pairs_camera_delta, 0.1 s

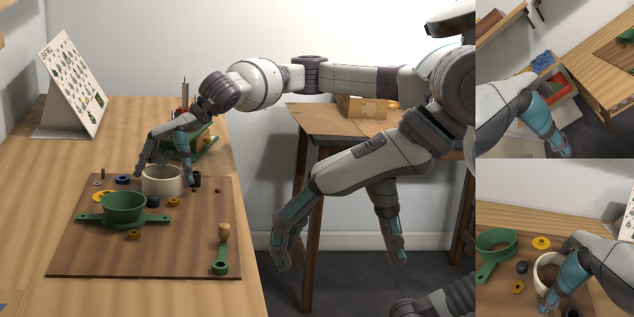R -188 40 1534, -12 99 4, -97 -12 19, 82, tips 22 -12 152, 22 127 154, 9 54 93. L 126 114 747, -5 93 37, 100 3 5, 119, tips 21 13 152, 30 -130 154, 6 -130 154. Base. Camera 665, 5 -93 -37

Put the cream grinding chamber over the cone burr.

R: position x=+0 y=+1 z=+0 grip=-3 thumb thumb_x=+0 thumb_y=+4 thumb_z=+1 index index_x=+0 index_y=-2 index_z=+1 middle middle_x=+0 middle_y=+0 middle_z=-1 | L: position x=+0 y=+0 z=+0 | base forward=+0 left=+0 turn_left=+0.0
